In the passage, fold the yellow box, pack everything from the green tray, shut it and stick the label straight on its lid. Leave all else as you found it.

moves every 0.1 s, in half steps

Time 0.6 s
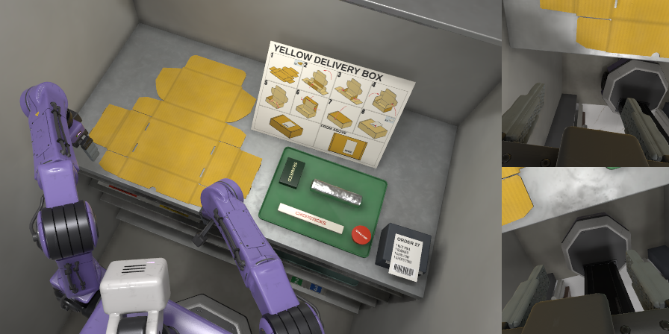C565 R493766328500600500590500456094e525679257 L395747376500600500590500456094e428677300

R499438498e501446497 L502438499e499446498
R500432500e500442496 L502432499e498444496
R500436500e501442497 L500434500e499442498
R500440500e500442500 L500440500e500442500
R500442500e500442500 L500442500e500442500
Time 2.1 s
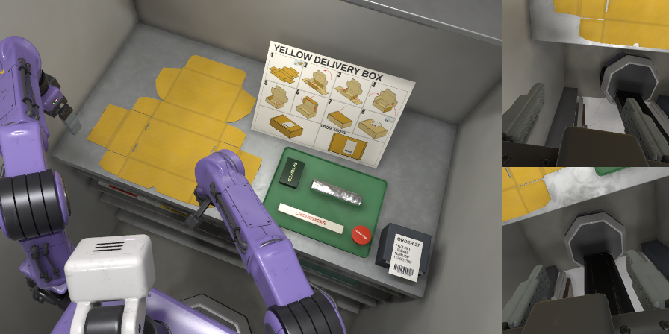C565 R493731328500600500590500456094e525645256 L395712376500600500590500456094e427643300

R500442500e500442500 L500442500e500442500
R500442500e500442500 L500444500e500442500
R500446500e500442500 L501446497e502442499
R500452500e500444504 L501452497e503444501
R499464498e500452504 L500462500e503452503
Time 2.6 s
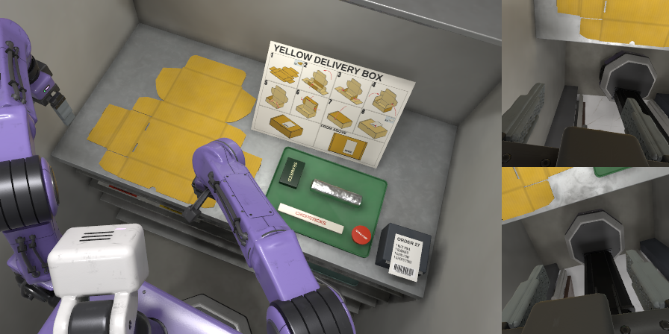C565 R493720328500600500590500456094e525633257 L395701376500600500590500456094e428632300

R500478500 L500476500e501468502
hold
R500496500
L500498500
hold
hold
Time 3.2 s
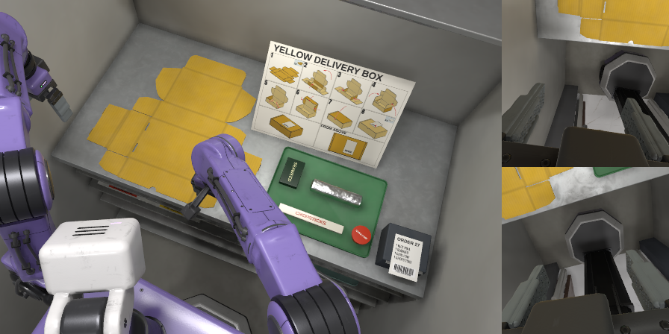C565 R493717328500600500590500456094e525630257 L395698376500600500590500456094e428628300

L538526502500504500460
L575554505502506499460
L606578506502508499460
L617586506502508499460
L622588506502510499460e553518506
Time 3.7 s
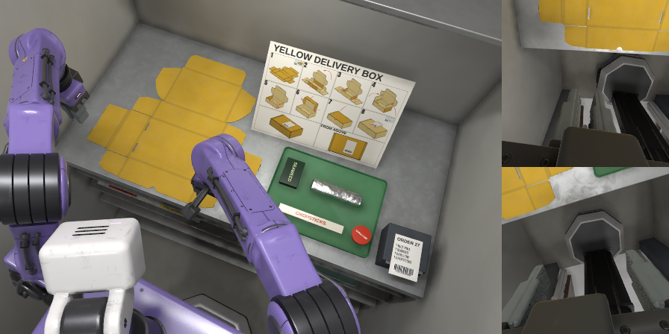C565 R493717328500600500590500456094e525630257 L411710377500600501588500452002e433629300

L619590505504510498484
L619590505503510497500e533514514
L620590507503510497500e512510521
L622590506501510497500e492506530
L622590508503510497500e494510540
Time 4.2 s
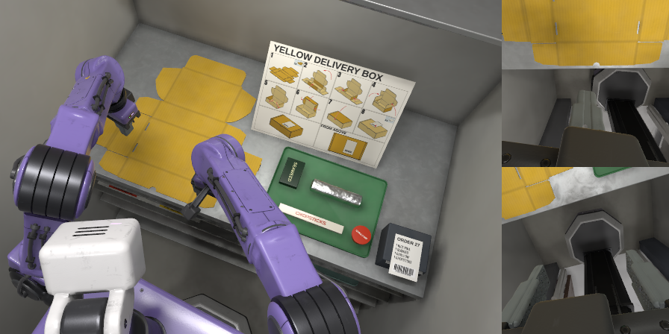C565 R493717328500600500590500456094e525630257 L435728379501600502584500446000e440632304

L622590508503510497500e501514546
L624588507503510497500e511520552
L624588507504510498500e513526558
L624588507503510497500e523536560
L624590507503510497500e528542562
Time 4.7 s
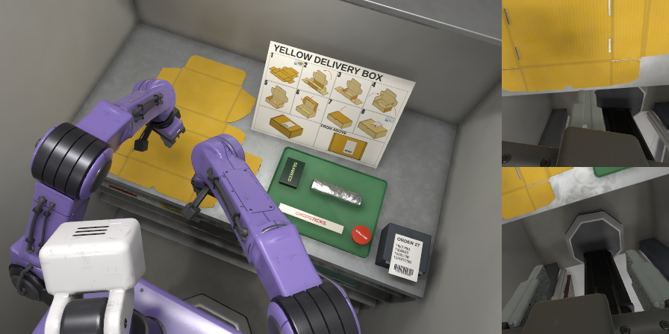C565 R493717328500600500590500456094e525630257 L459746380502600503580500440000e442637314

L624590507503510497500e531550563
L624590507503510497500e536558563
L618584507503510497500e534560559
L586562505e525546544
L550534503e512526525
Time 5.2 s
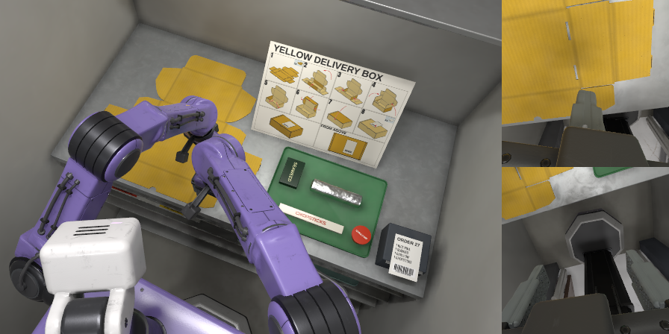C565 R493717328500600500590500456094e525630257 L480762381503600504576500436000e449648326

L521514502
hold
hold
hold
hold
hold
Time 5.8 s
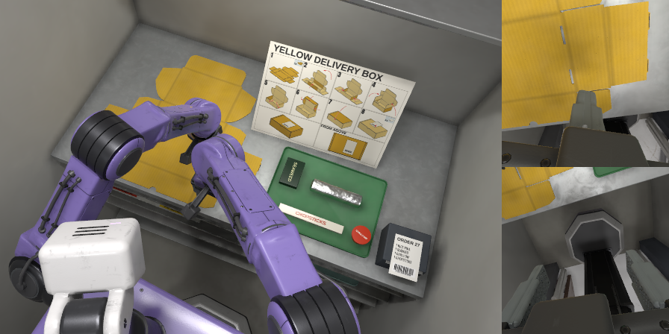C565 R493717328500600500590500456094e525629257 L482763381504600504576500435000e450649327

R498504501498498501500e509504509 L500498500
R497508503496494500500e522510523
R498514510496490500500e535518537
R499520516494488501500e548526551
R500526524494488501500e560538563
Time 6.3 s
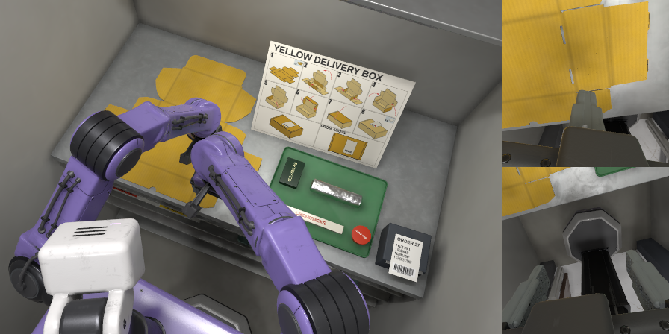C565 R493719329500600498591499459094e529632262 L482763381504600504576500435000e449649327

R503530530495488503500e571550573
R508534541497490503500e580566578
R514540549500492504500e586580582
R523546560e588596581
R532554569503502505500e588610576
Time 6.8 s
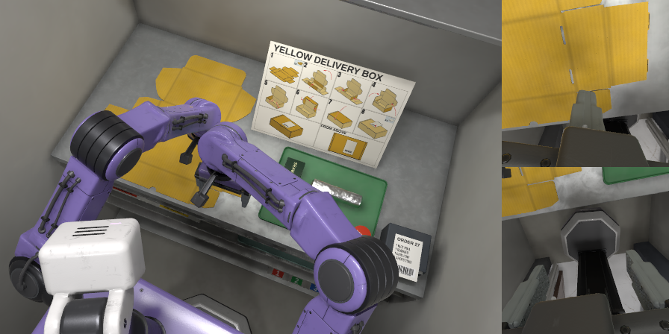C565 R495726337498600495594500466094e545645277 L482763381504600504576500435000e449649327

R544562577505508506500e586624568
R556572578507516506500e583632556
R570582576508522503500e577638544
R580590569507528501500e570638532
R587596559505530497500e561634518
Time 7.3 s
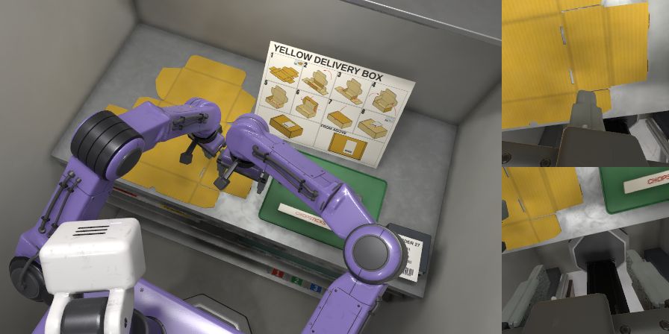C565 R505740352495600498590504457094e560670289 L482763381504600504576500435000e449649327

R591598549505532496500e551626510
R587596537502532495500e540612501
R582588524501530493500e534598493
R568576515499524494500e526582490
R553560506499518494500e518562492
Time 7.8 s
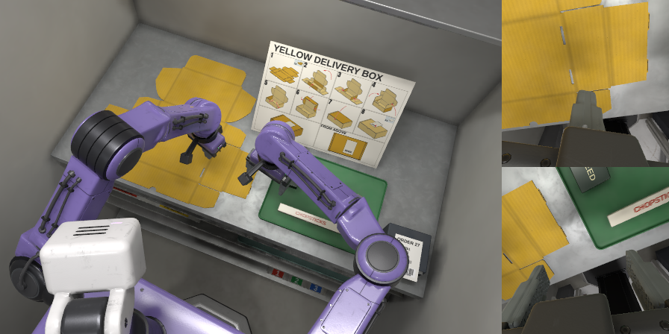C565 R522758359498600500580502439094e569692289 L482763381504600504576500435000e449649327

R537540503500512496500e512538492
hold
hold
hold
hold
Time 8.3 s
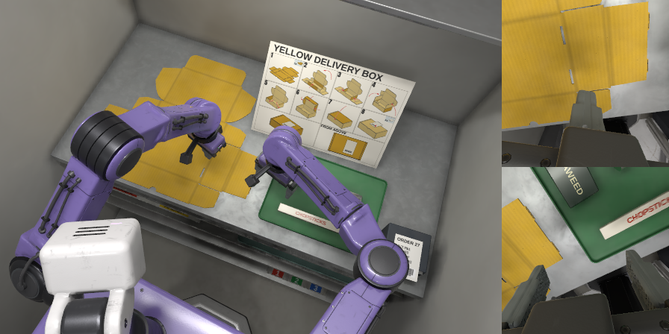C565 R527763360500600500576500435094e570697288 L482763381504600504576500435000e449649327

L500500500
B500500506
B500500517
B500500531
R495500503 L496500502 B500500543
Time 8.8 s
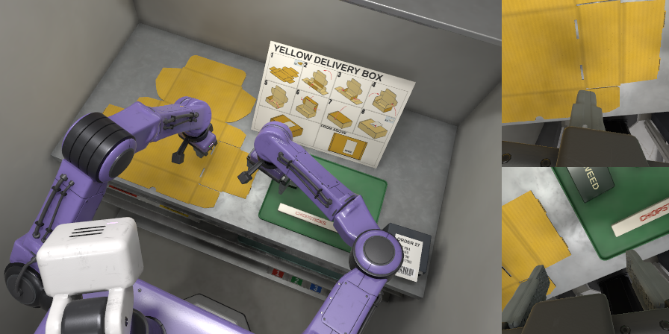C565 R520763363500600500580500440094e568697294 L473763382503600505580500440000e446649326

L494500501 B500500553
B500500561
B500500568
B500500573
R497498499 L497500499 B500500576
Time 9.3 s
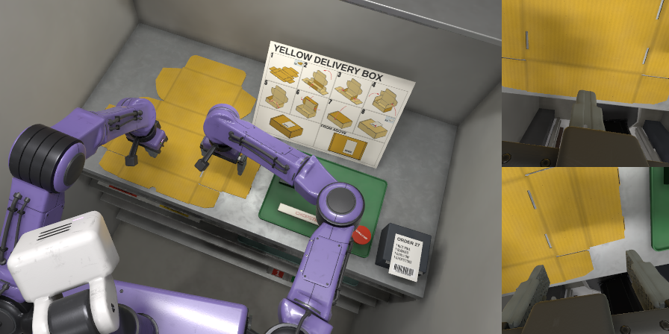C565 R488763375500600500592500462094e553697318 L439763381502600505592500462000e427649321

B500500577
B500500576
B500500572
R502500499 B500500566
B500500559
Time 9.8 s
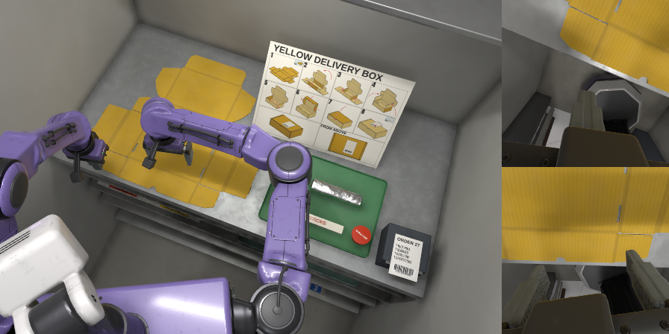C565 R452763377500600500599500488094e529697340 L402763370501600506599500488000e407649309

L503498501 B500500550
B500500540
B500500528
R504500500 L503500501 B500500515
L505500502 B503500505
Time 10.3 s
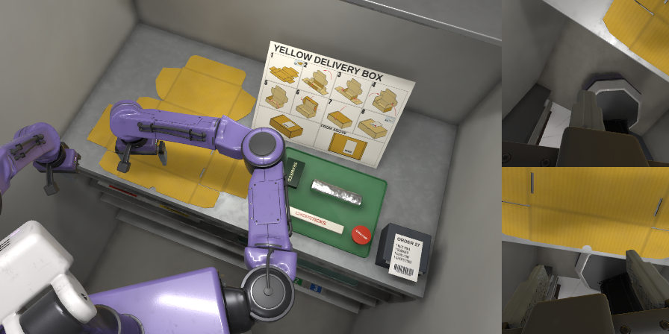C565 R437763375500600500600500499094e516697349 L389763363500600506600500499000e399649301

B515500500
B531500499
B543500499
R497508512 B549500500
B549500500
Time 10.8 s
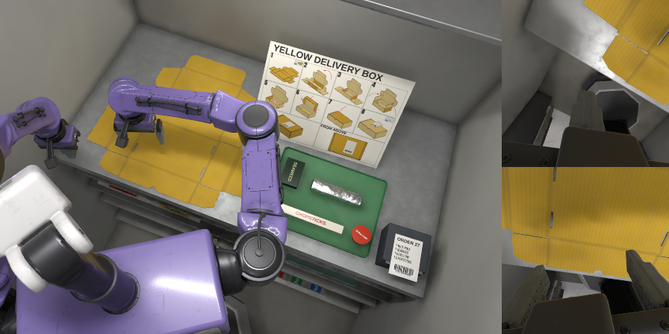C565 R433764395500600500600500499094e513697365 L385763383500600506600500499000e395649318

B541500500
B526500500
B510500498
L502494490503500501500 B501500488
B499500472
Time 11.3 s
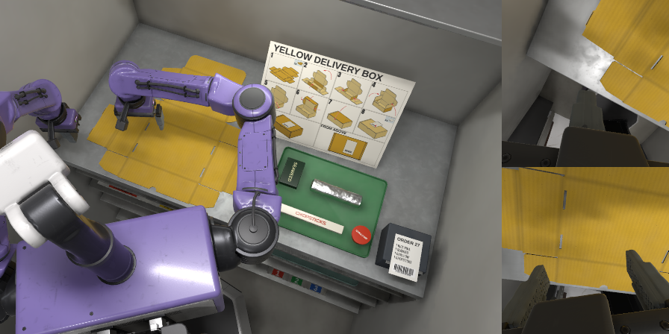C565 R434763404500600500600500497094e511697376 L385763393501600506600500497000e393649330

L504498498 B499500455
R505504506 L505502506 B500500442
B500500435
R504500500 B500500433
L503498497500502500500 B500500436
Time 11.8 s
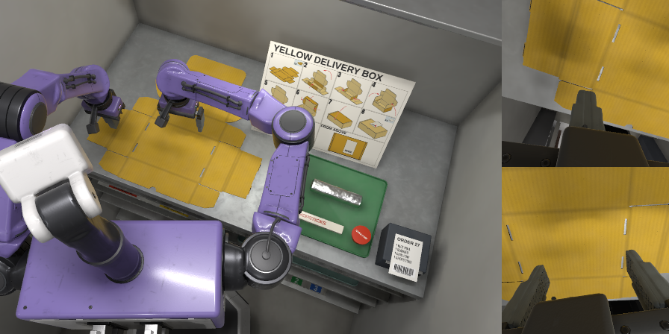C565 R464763405500600500597500474094e532697362 L415763406501600506597500474000e407649341

L500498496 B500500444
B500500456
L496500502500500500500 B500500472
R496500502
R494500501 L493500499
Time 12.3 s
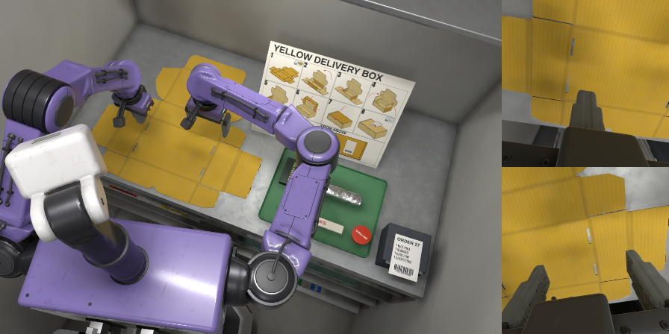C565 R480763403500600500593500464094e544697350 L430763409502600506593500463000e417649347

R493498499 L495500498
hold
hold
hold
R502538523500500500460 L485518529502500499500
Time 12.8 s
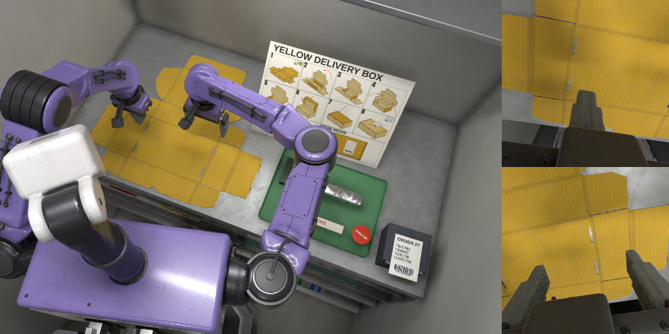C565 R479763403500600500593500464094e543697350 L429763409502600506593500463000e416649347

R499574547500500500460 L466538560504500498500
R500608566500500500460e445568514 L452556586505500497500
R499620573500500500460e432576514 L449564599505498497500
R500628566500500500460e426580507 L447566599507498497500
R502626552502500499486e428576500 L448564597508500498500
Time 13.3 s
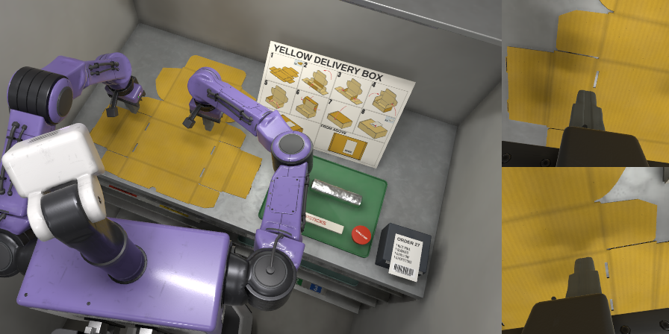C565 R479784416500600499593499464000e532708353 L421774426504600509593499464000e411661358

R502600532 L446562598508500498500
R501570517 L447564595508500498500
R499540507503500501500 L452576586508498498500
L462584570508498498500
L475566547
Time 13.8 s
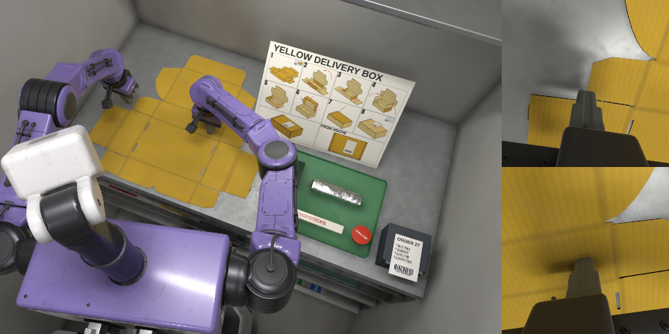C565 R479795418500600500593500464000e525716353 L412788442505599513593500464000e404681368

L488540526
L494516511504500498500
L500506504
hold
hold
hold
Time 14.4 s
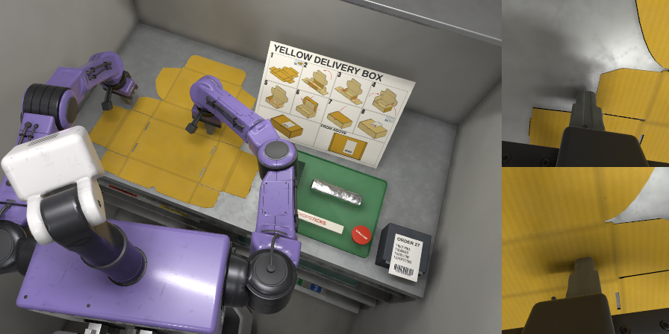C565 R479795418500600500593500464000e525716353 L410791444506599515593500464000e403687369

R500508500
hold
L502502504
hold
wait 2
R500512500 L499512503502500499500
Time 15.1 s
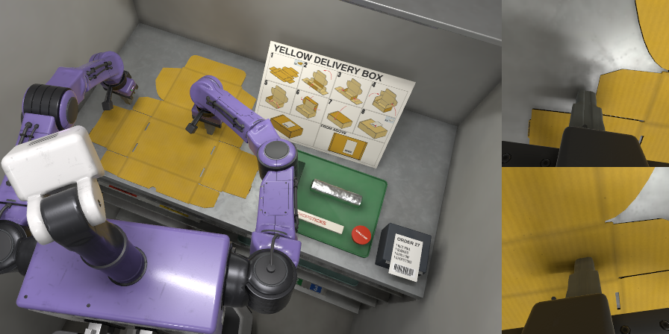C565 R479795418500600500593500464000e525716353 L411791445506599515593500464000e403687370

R500516500 L497520503
L499526503
L502522504502500499500
L511516499
L516510497
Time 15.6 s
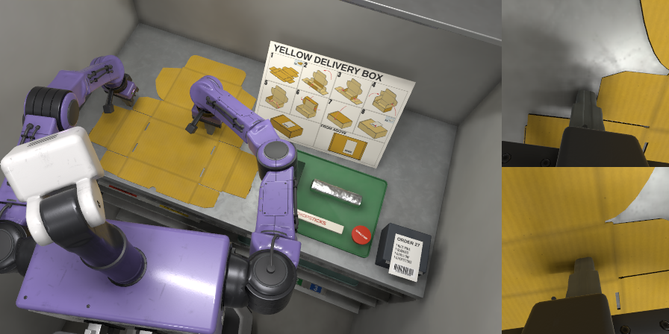C565 R479795418500600500593500464000e525716353 L411795445506599516593500464000e403690370

L516504497
hold
L509498500
L509490500
L509480500
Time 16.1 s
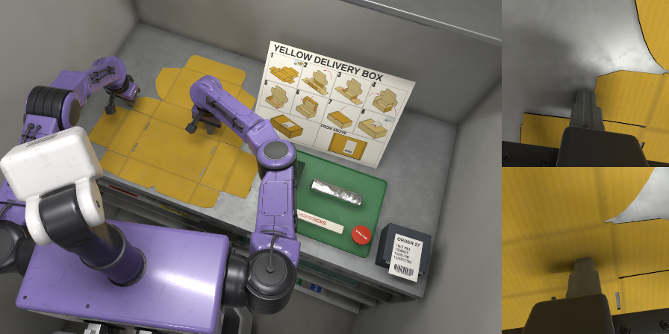C565 R479795418500600500593500464000e525716353 L412794444506598517593501464000e404689370

L513472499
L516462497
L523454494
L535446490
L548444485
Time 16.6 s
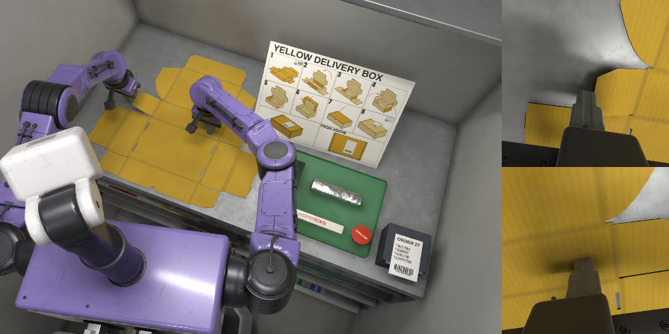C565 R479795418500600500593500464000e524716353 L414786443505598517593501464000e405681368

L563448480
L574458475
L586476471
L588494471
L585516470
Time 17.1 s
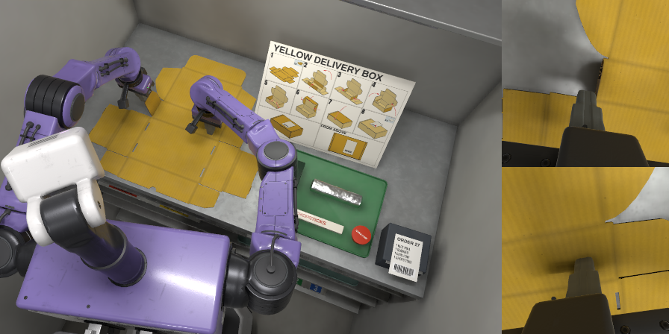C565 R479795418500600500593500464000e524716353 L428778438506598517593500464000e413673364

L578540473
L561562479
R504512498 L542576487
R515484495 L522580494
R532456488 L508572498
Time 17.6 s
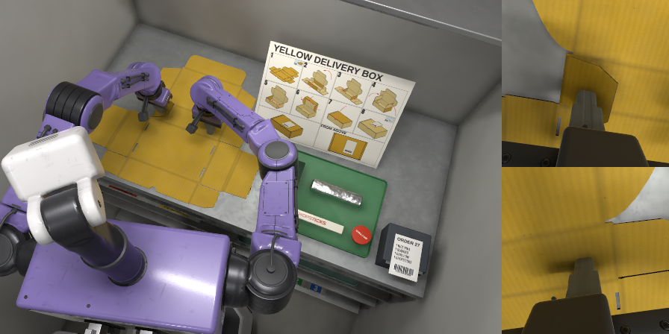C565 R479795418500600500593500464000e526715353 L439789434506599516593500464000e420680364

R562450478e589468488 L502550499
R588458466e608472477
R606480458e613482468
R613496459e610488461
R611516460e600496454
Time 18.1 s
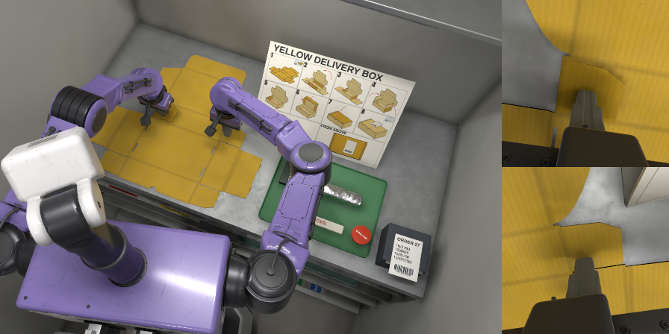C565 R493788413500600501593501464000e545710348 L439793434506598517593500464000e420683365

R601530462e583506455
R572538474
R540538486
R516532497
R503524501
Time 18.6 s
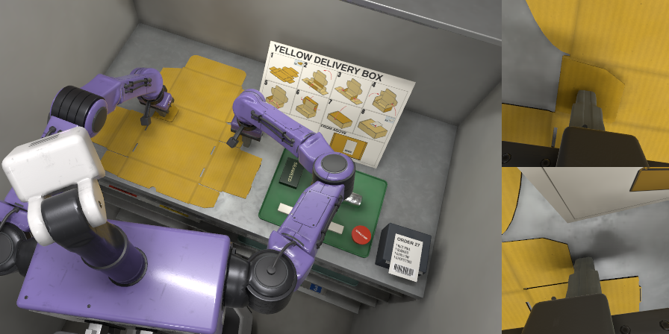C565 R509794407500600500593500464000e555712343 L439793434506598517593500464000e420683365

R490516507
R483508510
R484504509
R488500508
R494494505
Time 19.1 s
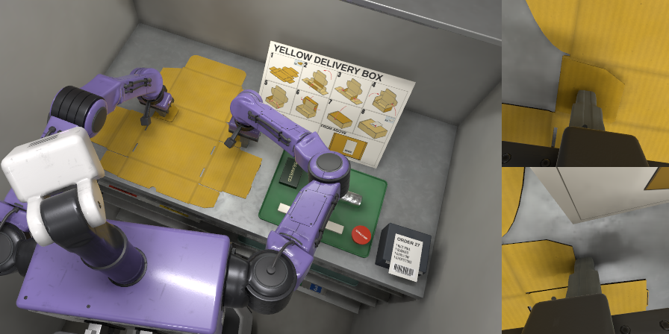C565 R507796407500600500593500464000e553713344 L439793434506598517593500464000e420683365

R495488504
R494478505
R492470506
R485460507e503486501
R480452509
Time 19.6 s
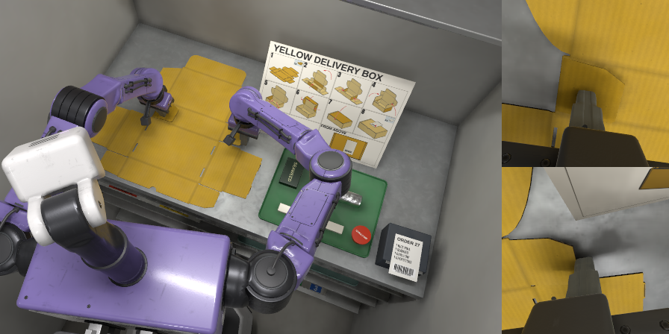C565 R506791408500600500593500464000e553710344 L439793434506598517593500464000e420683365

R469444514
R454442519
R439446526
R426456530e447486529
R415472535e433496531
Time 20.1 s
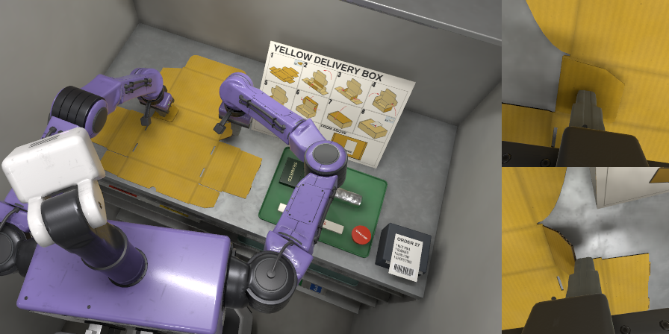C565 R499779411500600500593500464000e549705347 L439793434506598517593501464000e420684365

R409494537e418508533
R411516537e415518526
R420540532
R438562524
R457576517
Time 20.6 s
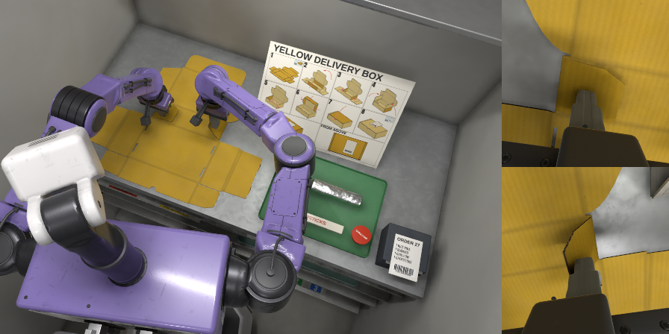C565 R483782417500600500593500464000e532709353 L439793434506598517593500464000e420683365

R478578510
R492564506 L501510497
R495508504e494510501 L505474496
R494448505 L508434494
R488398508 L513392494
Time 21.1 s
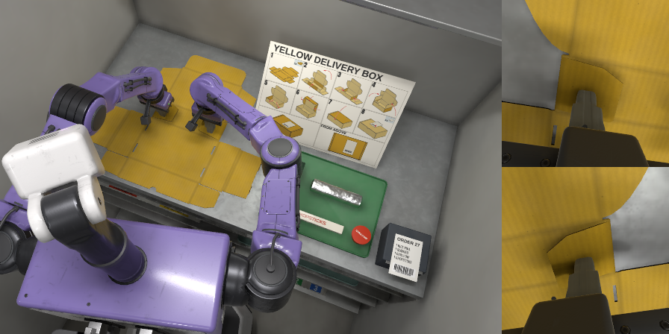C565 R479790419500600500593500464000e527713353 L440790434506599516593500464000e420681364

R484382499 L511376486
R476416458e531454501 L492412453496502502500e491412467
R473464418e554472493 L470462417493500503500e485420467
R482504385e574486484 L452504390489500505500e482432471
R500520370e584492477 L448526377487500506500e485444472
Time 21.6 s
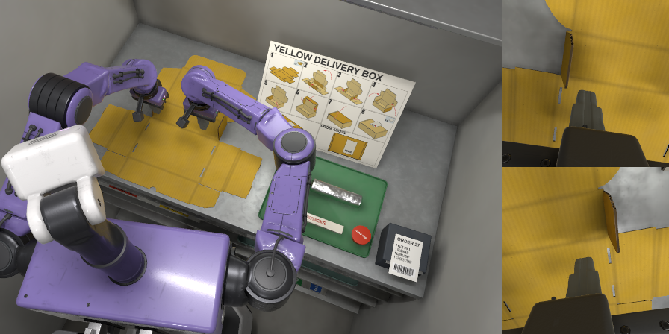C565 R475776412500600501593500464000e535704353 L439776426505599515593500464000e418664357

R521526363e591494469 L444534369486500504500e486454475
R537528360e593496464 L447538366486500504500e488464479
R546528360e589496459 L447540366486500504500
R549528363e587500454 L449546369487500506500
R550528365e582504449 L453560383487500506500
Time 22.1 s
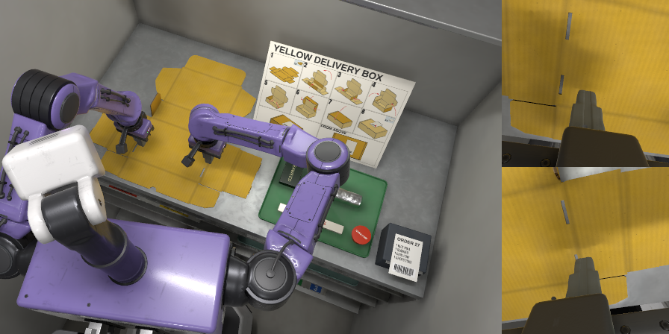C565 R480780386500600501593500464000e553703345 L428782401503600506593500464000e416656353

R550532365e577508447 L458572400487500506500
R546548375e563518451 L471568432
R539562394e547528459 L485552463
R526552427 L493532485
R515532460
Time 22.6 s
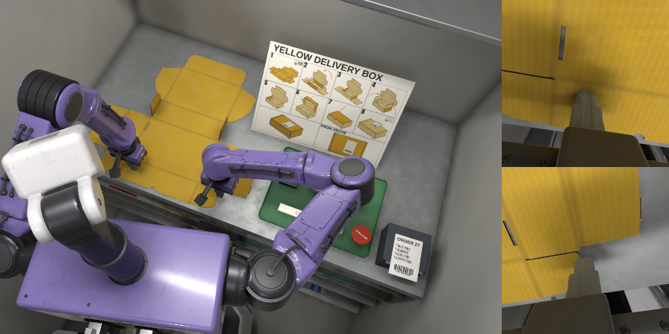C565 R489790361500600501593500464000e565706336 L422795385500600500593500464000e416661357

hold
hold
hold
hold
R500512500 L499512498
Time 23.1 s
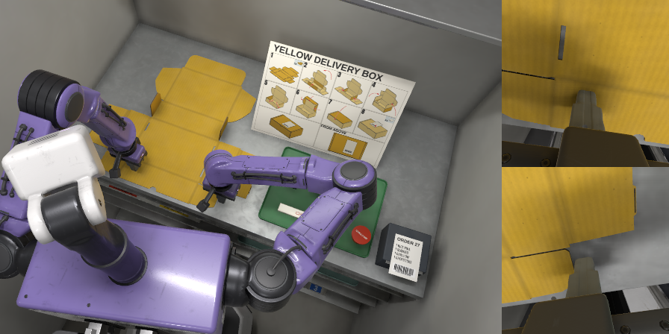C565 R490792358500600500593500464000e566707336 L422795385500600501593501464000e416661357

R498522501 L499516498
R498526501
R495524504
R487516506
R480508509
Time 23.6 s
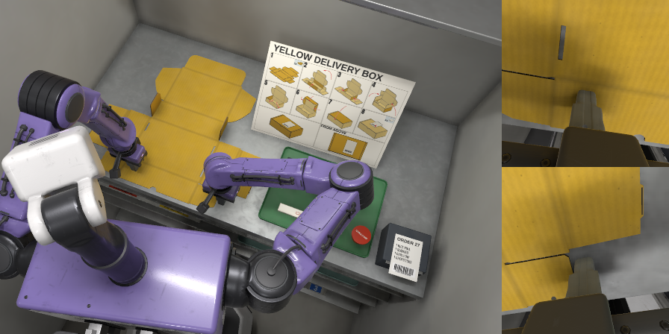C565 R490796358500600500593500464000e564709336 L422795385500600501593501464000e416661357

R482502508
R486500509
R492494506500498500500
R494488505
R494478505e502494499
